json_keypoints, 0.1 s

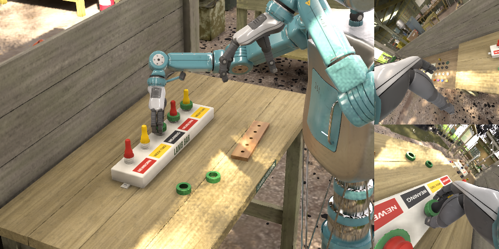R 558 -363 76, 0 0 -100, 38 92 0, 52, tips 15 13 124, 24 80 125, 6 80 125. L 458 250 530, 0 0 -100, -100 0 0, 96, tips 15 12 123, 21 -106 124, 4 -106 125. Base. Camera 885 1430 1087, -20 -85 -48, -97 24 -2
{"right": {"points": [558.1, -362.9, 196.1, 543.8, -395.9, 76.1, 571.5, -329.3, 76.1], "thumb": [14.6, 13.2, 124.5], "index": [23.9, 80.3, 125.5], "middle": [6.1, 80.3, 125.2]}, "left": {"points": [458.2, 250.5, 649.8, 400.5, 250.2, 529.7, 516.5, 250.2, 529.9], "thumb": [15.2, 12.0, 123.1], "index": [21.2, -105.7, 124.2], "middle": [4.1, -106.2, 125.3]}, "base": [0.0, 0.0, 0.000]}

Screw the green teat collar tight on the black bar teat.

{"right": {"points": [558.2, -362.8, 198.1, 550.1, -397.9, 78.1, 565.2, -327.3, 78.1], "thumb": [14.8, 13.3, 124.5], "index": [23.9, 80.5, 125.5], "middle": [6.1, 80.4, 125.1]}, "left": {"points": [458.2, 250.8, 649.8, 400.4, 250.4, 529.7, 516.4, 250.4, 529.9]}}
